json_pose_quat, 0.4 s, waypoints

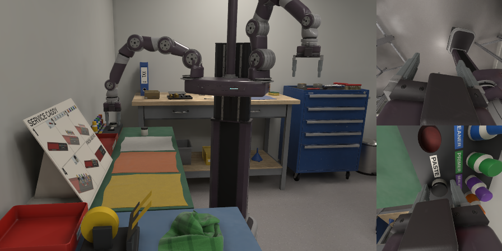R 206 -621 44, 0 0 -100, 46 -89 0, 54. L 201 402 355, 0 1 -100, -1 -100 -1, 94. Base. Camera 1664 391 431, -91 -34 -22, -35 94 1
{"right": {"position": [0.206, -0.621, 0.044], "rotation": [0.000, 0.971, 0.238, 0.000], "gripper": 0.054}, "left": {"position": [0.201, 0.402, 0.355], "rotation": [0.004, -1.000, 0.004, 0.001], "gripper": 0.094}, "base": [0.000, 0.000, 0.000]}

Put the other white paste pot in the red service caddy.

{"right": {"position": [0.206, -0.615, 0.095], "rotation": [0.001, 0.971, 0.238, 0.000]}}
